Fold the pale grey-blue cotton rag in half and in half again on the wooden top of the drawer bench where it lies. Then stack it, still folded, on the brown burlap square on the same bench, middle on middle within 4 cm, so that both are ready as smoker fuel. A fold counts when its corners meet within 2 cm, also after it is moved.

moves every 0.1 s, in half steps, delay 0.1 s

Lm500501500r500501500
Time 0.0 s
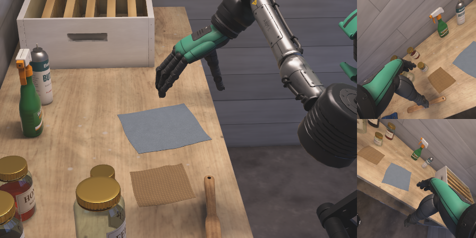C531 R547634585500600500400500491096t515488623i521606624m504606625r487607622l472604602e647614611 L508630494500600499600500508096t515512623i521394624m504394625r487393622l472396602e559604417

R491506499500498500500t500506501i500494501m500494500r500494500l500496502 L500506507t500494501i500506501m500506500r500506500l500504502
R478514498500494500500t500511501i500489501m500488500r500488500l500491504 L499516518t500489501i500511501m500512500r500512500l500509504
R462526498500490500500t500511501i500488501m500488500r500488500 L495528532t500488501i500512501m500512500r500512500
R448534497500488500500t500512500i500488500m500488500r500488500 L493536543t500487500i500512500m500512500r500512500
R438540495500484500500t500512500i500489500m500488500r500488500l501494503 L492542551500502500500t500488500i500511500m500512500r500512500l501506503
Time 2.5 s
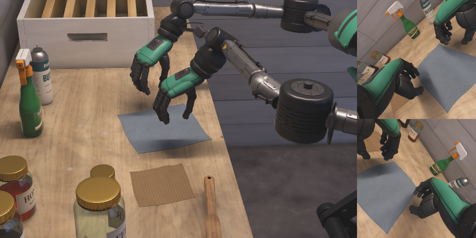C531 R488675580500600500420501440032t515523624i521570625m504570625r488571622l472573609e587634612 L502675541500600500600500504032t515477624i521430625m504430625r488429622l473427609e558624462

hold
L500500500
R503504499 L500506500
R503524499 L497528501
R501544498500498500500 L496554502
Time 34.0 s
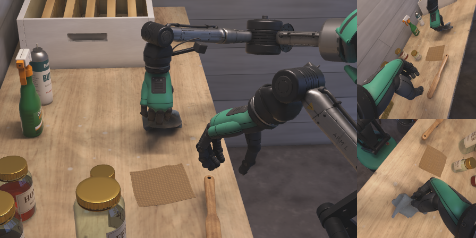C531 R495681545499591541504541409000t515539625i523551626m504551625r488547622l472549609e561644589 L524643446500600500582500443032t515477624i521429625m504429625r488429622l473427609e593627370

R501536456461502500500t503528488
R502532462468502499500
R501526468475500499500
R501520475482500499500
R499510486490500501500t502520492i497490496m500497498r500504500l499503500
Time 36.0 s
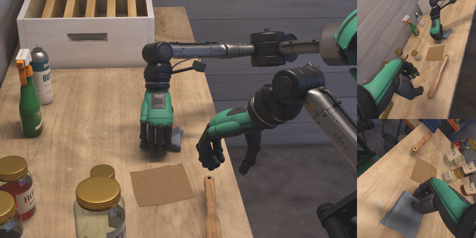C531 R495689534499599514504514401006t515537624i521558625m504556626r488556622l472558609e564651589 L524643446500600500582500443032t515477624i521429625m504429625r488429622l473427609e593627370

Rt500504500i500496500m500494500r500495500l501495500
Rt500504500i500496500m500494500r500495500l501495500
Rt500505500i500495500m500494499r500495500l500495500
Rt500507500i500495500m500495499r500495500l500496500
Rt500506500i500494500
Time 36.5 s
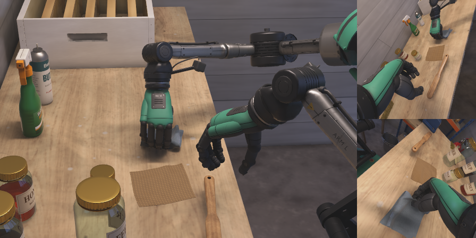C531 R495689534499599514504514401000t515538626i521554626m503551627r487548622l472550609e564651589 L524643446500600500582500443032t515477624i521429625m504429625r488429622l473427609e593627370

Rt500504499i500493499
Rt501512497i499494498m501494498
Rt502524492i498488496m501492496
Rt504534487i498484493m501490494
Rt504535486i498482493m502489494
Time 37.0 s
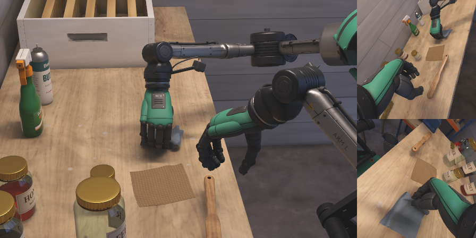C531 R495689534499599514504514401000t514539626i520552626m502550627r487547622l473549609e564651589 L524643446500600500582500443032t515477624i521429625m504429625r488429622l473427609e593627370

hold
Rt505533486
hold
hold
R500492493
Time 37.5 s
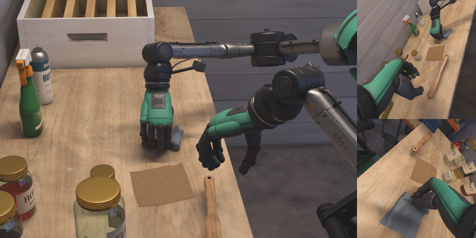C531 R495689534499599514504514401000t516540626i523552626m507552628r487547622l473549609e564651589 L524643446500600500582500443032t515477624i521429625m504429625r488429622l473427609e593627370

R500484481
R501478468
R501478456
R501480447
R501484440
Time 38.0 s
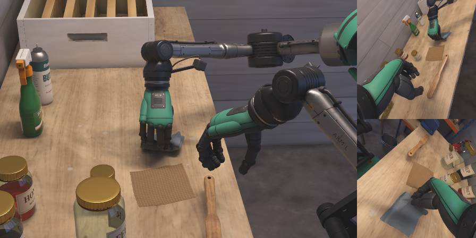C531 R495684526499599514504514401000t516540626i523552626m507552628r487547622l473549609e560650585 L524643446500600500582500443032t515477624i521429625m504429625r488429622l473427609e593627370

R499488439
R500492437498500499500
R500496437
R500500437
R502502438
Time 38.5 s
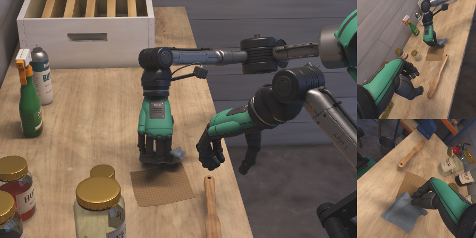C531 R495683510500599514504514401000t516540626i523552626m507552628r487547622l473549609e555651576 L524643446500600500582500443032t515477624i521429625m504429625r488429622l473427609e593627370

R502504438
R500508437
R502512438
R502514445
R502514454
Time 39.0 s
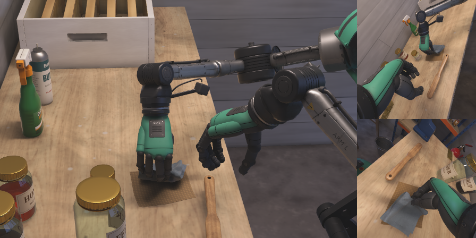C531 R495685494500599514504514401000t516540626i523552626m507552628r487547622l473549609e551652566 L524643446500600500582500443032t515477624i521429625m504429625r488429622l473427609e593627370

R501514468
R499512478
R500506488500500500500
hold
hold
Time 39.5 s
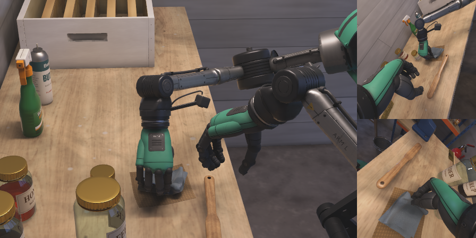C531 R495688489500599514504514401000t516540626i523552626m507552628r487547622l473549609e551653562 L524643446500600500582500443032t515477624i521429625m504429625r488429622l473427609e593627370

hold
R500500500t502529488i497485494m498490494r500502500l499502500
R501500498t500512495i498498498m497500497r499511501l498510501
R500500496t499491498i499512499m498513498r499519500l499516501
Rt500486498i499516500m499517498r500516500l500517500
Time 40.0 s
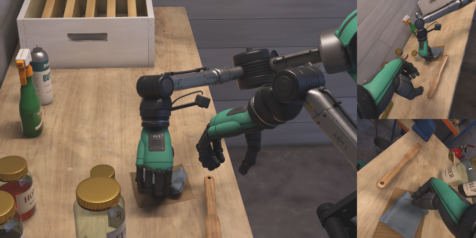C531 R495688489500599514504514401000t515540625i521555626m504555626r487557622l471558610e551653561 L524643446500600500582500443032t515477624i521429625m504429625r488429622l473427609e593627370

R500498496t500481499i500516499m500517499r501508499
Rt500488500i500509500m500508500r501507500l501507499
R501486498t500496500i500502499m500502500l501504500
R500472500t500499500i500501500l501503500
R501454503497504501500t500495500i500506500m500505500r500507500l500508500
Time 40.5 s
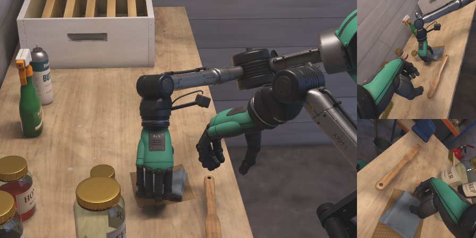C531 R495685488500599514504514401031t515524624i521570625m504570625r488570622l472571610e550652561 L524643446500600500582500443032t515477624i521429625m504429625r488429622l473427609e593627370

R505442510497510501500t500490500i500511500m500510500r500511500l500511500
R509426531495516501500i500509500e503476542
R516414554493518500500
R523418582493522500500
R531428600493522500500
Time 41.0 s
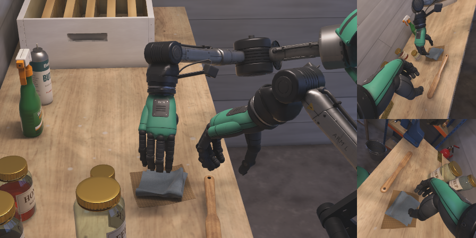C531 R498667498500600509490509401051t515514624i521580625m504580625r488580622l472582610e552647573 L524643446500600500582500443032t515477624i521429625m504429625r488429622l473427609e593627370

R537442613491524499500l500501500
R537452618490524501500
R535464612493522500500
R532474598496518500500
R524482577496514500500
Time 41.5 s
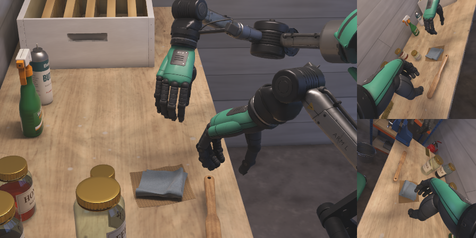C531 R507656525500600502471502404052t515514624i521580625m504580625r488580622l472583610e568645596 L524643446500600500582500443032t515477624i521429625m504429625r488429622l473427609e593627370

R517488557496510500500
R509494531498506499500
hold
R500500500
hold
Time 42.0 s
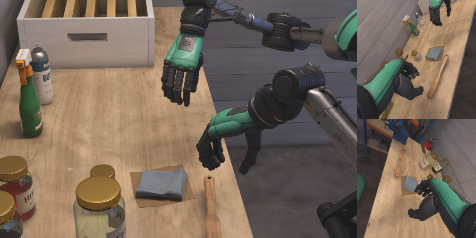C531 R510654533500600500466500406052t515514624i521580625m504580625r488580622l472583610e574644602 L524643446500600500582500443032t515477624i521429625m504429625r488429622l473427609e593627370

R499502497
R495518485501494503500
R488536469501490503500
R479560450501484505500e477522472
R471576436502480508500e472528462
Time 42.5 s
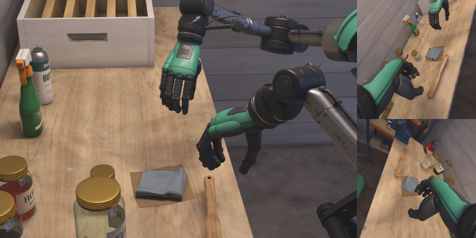C531 R507661527498600500473500404052t515514624i521580625m504580625r488580622l472583610e571647599 L524643446500600500582500443032t515477624i521429625m504429625r488429622l473427609e593627370

R468588429503476511500e470536456
R472588434503476511500
R481574454502482508500
R491550476500488507500
R498528492500494504500 L502498501
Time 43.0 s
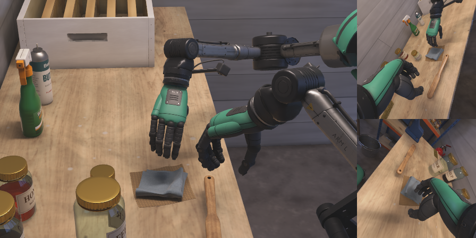C531 R501680514490600501490500401052t515514624i521580625m504580625r488580622l472583610e566655589 L524643446500600500582500443032t515477624i521429625m504429625r488429622l473427609e593627370

hold
hold
hold
hold
hold
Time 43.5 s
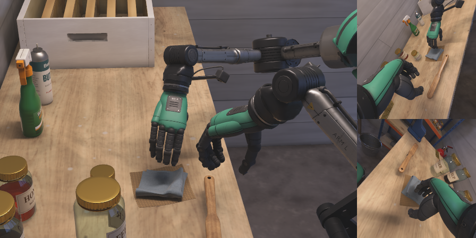C531 R501681513490599501491500400052t515514624i521580625m504580625r488580622l472583610e566655589 L524643446500600500582500443032t515477624i521429625m504429625r488429622l473427609e593627370

R502510504
R507522504
R510528503
R511526502
R511522502
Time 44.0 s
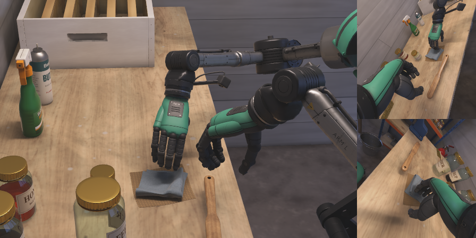C531 R502686514489599501490500400052t515514624i521580625m504580625r488580622l472583610e568657590 L524643446500600500582500443032t515477624i521429625m504429625r488429622l473427609e593627370

R513518501
R514510499
R515504498
R514502499
R512500500
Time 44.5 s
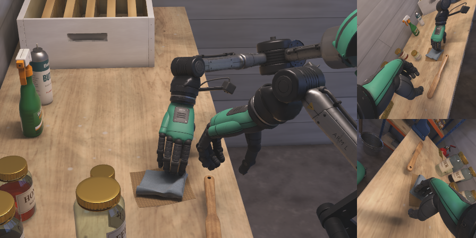C531 R506689514490599501490500400052t515514624i521580625m504580625r488580622l472583610e570658592 L524643446500600500582500443032t515477624i521429625m504429625r488429622l473427609e593627370

R507498500
R504498500
hold
hold
hold
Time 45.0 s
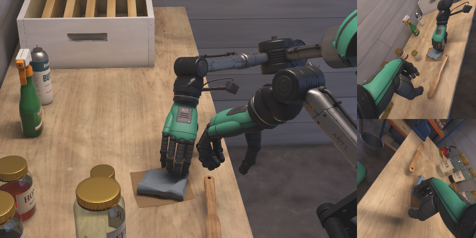C531 R507689514490599501490500400052t515514624i521580625m504580625r488580622l472583610e571658593 L524643446500600500582500443032t515477624i521429625m504429625r488429622l473427609e593627370

R500488500
R500476500
R499460502498502499500
R500452504499506497500
R501438514499510495500
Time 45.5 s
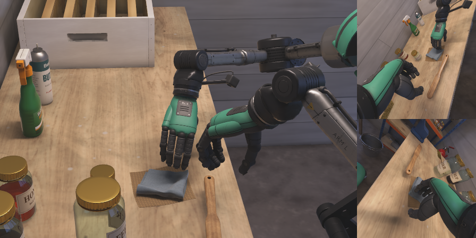C531 R507682514490600501489500401052t515514624i521580625m504580625r488580622l472583610e570656593 L524643446500600500582500443032t515477624i521429625m504429625r488429622l473427609e593627370

R503428525499512495500
R508422542499514495500
R511424556500516493500
R513430568498516492500
R514438574497514493500e530462539
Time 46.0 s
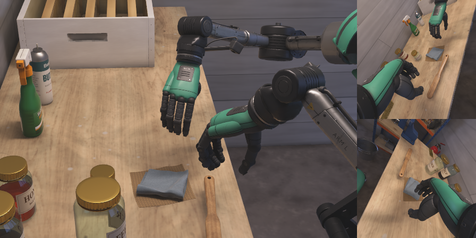C531 R509664526496600501476500403052t515514624i521580625m504580625r488580622l472583610e572649599 L524643446500600500582500443032t515477624i521429625m504429625r488429622l473427609e593627370

R512452573499512495500
R511462567499512495500
R509474555499510495500
R509480540500508496500
R505490522
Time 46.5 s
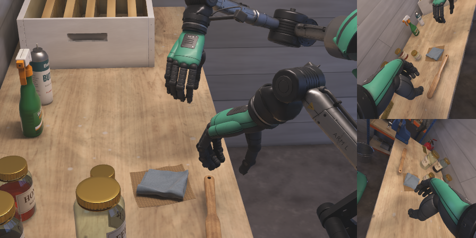C531 R512655541500600499467499406052t515514624i521580625m504580625r488580622l472583610e580642607 L524643446500600500582500443032t515477624i521429625m504429625r488429622l473427609e593627370

hold
hold
hold
hold
R500498500
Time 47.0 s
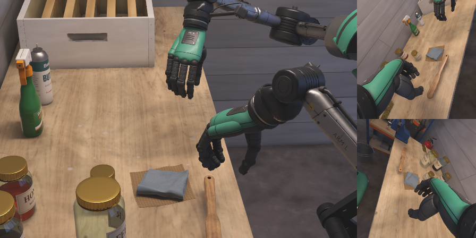C531 R512654542500600500467500406052t515514624i521580625m504580625r488580622l472583610e580642607 L524643446500600500582500443032t515477624i521429625m504429625r488429622l473427609e593627370

hold
hold
hold
hold
hold
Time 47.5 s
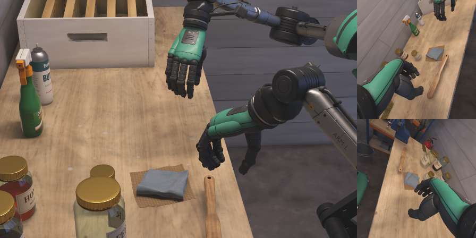C531 R512654542500600500467500406052t515514624i521580625m504580625r488580622l472583610e580642607 L524643446500600500582500443032t515477624i521429625m504429625r488429622l473427609e593627370

hold
hold
hold
hold
hold
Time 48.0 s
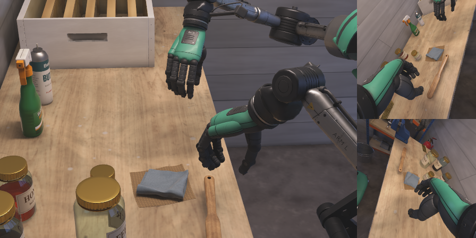C531 R512654542500600500467500406052t515514624i521580625m504580625r488580622l472583610e580642607 L524643446500600500582500443032t515477624i521429625m504429625r488429622l473427609e593627370

done
